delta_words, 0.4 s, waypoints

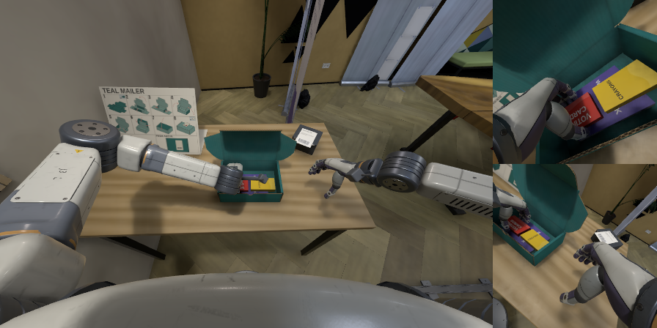R 250 482 295, -25 96 -7, -27 0 96, 80, tips 15 -1 124, 21 95 125, 4 94 125, -12 95 122, -28 96 106. L -35 589 363, 0 100 2, 0 2 -100, 54, tips 14 -2 124, 21 -71 125, 4 -71 125, -13 -71 122, -28 -90 109. Base. Head 0 52. Camera 1399, 0 79 62, 100 0 0

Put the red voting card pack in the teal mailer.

R right 0 close 1t500500500i500499500r500501500l500501500 L right 0 tipaway 0 open 27t500514499i500477500m500481501r500479501l500489495 B500500500
